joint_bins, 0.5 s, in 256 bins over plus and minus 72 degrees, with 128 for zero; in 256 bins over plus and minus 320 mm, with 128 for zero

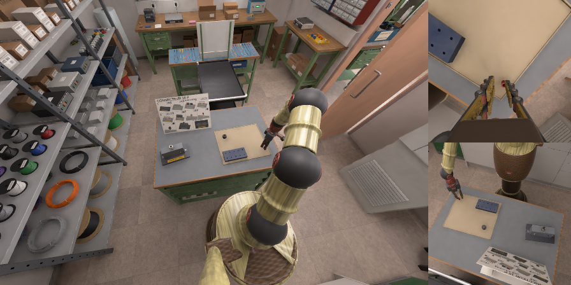R joints 35 37 34 79 1 30 -74, 525 -342 74, 0 2 -100, 61 -79 -1, 26. Torso joints 411. Base. Camera 47 170 1029, 52 -11 -85, -22 -98 0

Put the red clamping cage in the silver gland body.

131 132 127 124 128 128 116 50 128 128 128 128
